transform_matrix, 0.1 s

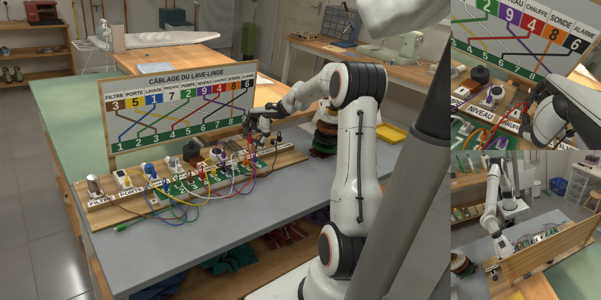R 688 -210 84, 7 24 -97, 100 -7 5, 2, tips 21 48 155, 27 78 159, 9 65 87, -15 62 78, -32 60 71. Base. Camera -200 540 727, 70 -50 -51, -55 -83 6
matrix: 0.053 0.996 0.067 0.688 0.968 -0.068 0.241 -0.210 0.245 0.052 -0.968 0.084; gripper: 0.002; thumb: 0.021 0.048 0.155; index: 0.027 0.078 0.159; middle: 0.009 0.065 0.087; ring: -0.015 0.062 0.078; little: -0.032 0.060 0.071
base: 0.000 0.000 0.000

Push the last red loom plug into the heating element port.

matrix: 0.088 0.994 0.070 0.695 0.959 -0.104 0.264 -0.202 0.270 0.044 -0.962 0.072; gripper: 0.000; thumb: 0.024 0.060 0.150; index: 0.029 0.062 0.149; middle: 0.009 0.064 0.088; ring: -0.015 0.062 0.079; little: -0.031 0.060 0.072
